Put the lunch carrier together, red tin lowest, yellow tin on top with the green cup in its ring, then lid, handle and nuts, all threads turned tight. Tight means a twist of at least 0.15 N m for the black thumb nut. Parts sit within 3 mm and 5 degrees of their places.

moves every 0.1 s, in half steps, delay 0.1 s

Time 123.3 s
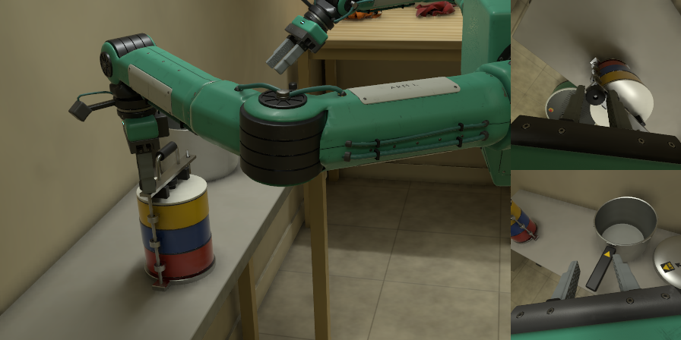C523 R501615660427564476470501595050e622585720 L445628535500600500469500595032e502581462

L502498498500534500500
L502498498500574500500
L502498498500598502494
L502500498500608502500
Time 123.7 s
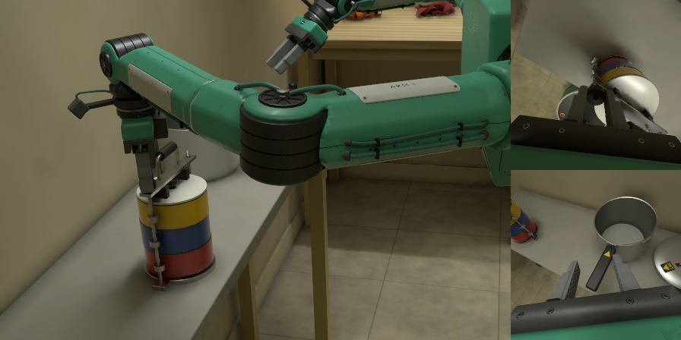C523 R501615660427564476470501595050e622585720 L445628535500600500509500600026e502581462

L502500498500608502500
L502500498500610500500
L502498498500610500500
L502498498502610502500
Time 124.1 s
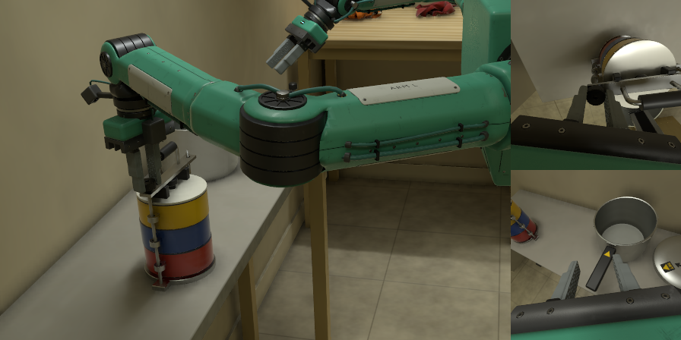C523 R501615660427564476470501595050e622585720 L445628535500600500577500564026e502581462

L502498498502610502500
L502498498500610502500
L502498498500610502500e500496502
L502498498500610502500
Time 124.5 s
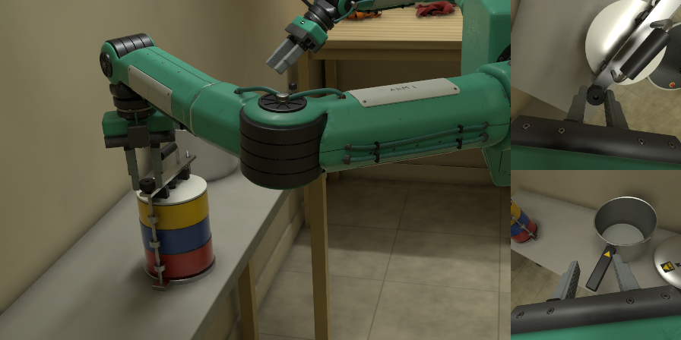C523 R501615660427564476470501595050e622585720 L445628535500600500600500500026e502582462

L502498498500610502500
L502498498500610502500
L502500498502610502500
L502498498502610502500
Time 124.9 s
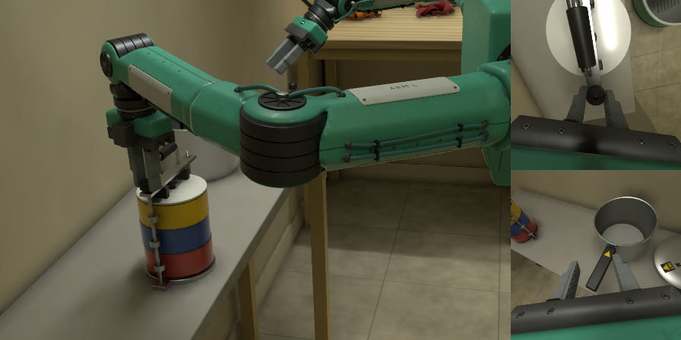C523 R501615660427564476470501595050e622585720 L445628535500600500563500422026e502582462

L502498498502610502500
L502498498500610502500
L502498498500606502500
L502498498502588500500
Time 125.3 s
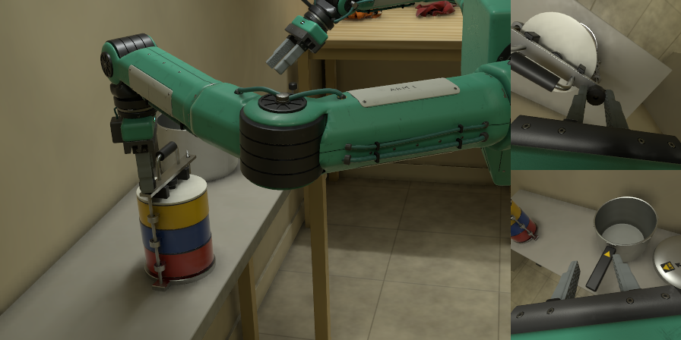C523 R501615660427564476470501595050e622585720 L445628535500600500499500400026e502582462

L502498498500564500500
L502498498500534500500
hold
L502498498500502500500
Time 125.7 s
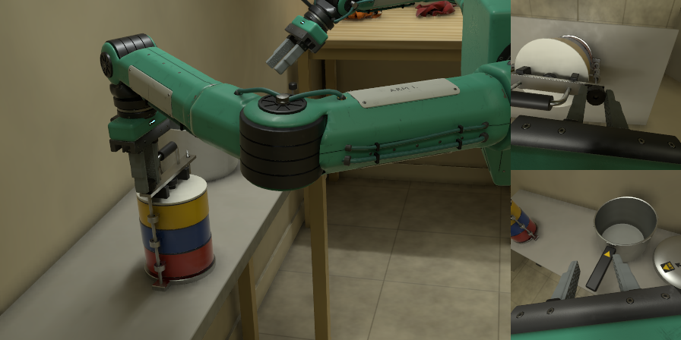C523 R501615660427564476470501595050e622585720 L445628535500600500460500408026e502582462

hold
R502498502 L502498498500500500510
R499504520500500498500 L502498498500500500507
R496510546502502494500 L502496498
